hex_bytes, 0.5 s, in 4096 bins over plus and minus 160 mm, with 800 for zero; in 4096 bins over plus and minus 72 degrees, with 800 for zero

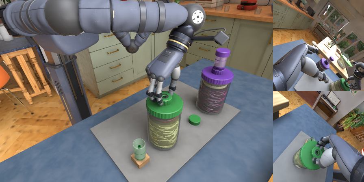R 64 294 381, 0 100 0, -79 0 -62, 34, tips 16 21 124, 25 71 125, 6 70 125, -10 43 56, -22 42 51. L 221 168 826, -10 19 -98, -99 -2 10, 96, tips 15 12 123, 21 -106 124, 4 -106 125, -13 -107 122, -28 -104 102. Base. Camera 498, -4 58 82, 100 6 0

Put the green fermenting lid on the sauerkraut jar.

8078057A87FF8007E28D77DB62188F82A91C84180C91A852800800800800800800800800800800800800000800800800800800800800800800800800800800800800800800800
